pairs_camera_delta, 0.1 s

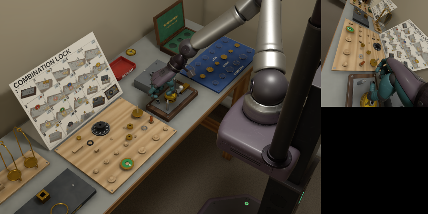R 5 -42 1709, 0 70 71, -94 24 -24, 22, tips 17 21 107, 17 72 108, 6 44 74, -10 40 66, -21 39 59. Base. Camera 1272, 0 -70 -71

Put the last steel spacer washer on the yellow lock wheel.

position x=-19 y=+11 z=-21 rotation rx=-1.0 ry=-18.6 rz=-16.8 grip=-2 thumb thumb_x=+0 thumb_y=-1 thumb_z=-1 index index_x=+0 index_y=-2 index_z=-1 middle middle_x=+0 middle_y=-1 middle_z=+0 ring ring_x=+1 ring_y=+0 ring_z=+0 little little_x=+0 little_y=-1 little_z=+0 | base forward=+0 left=+0 turn_left=+0.0
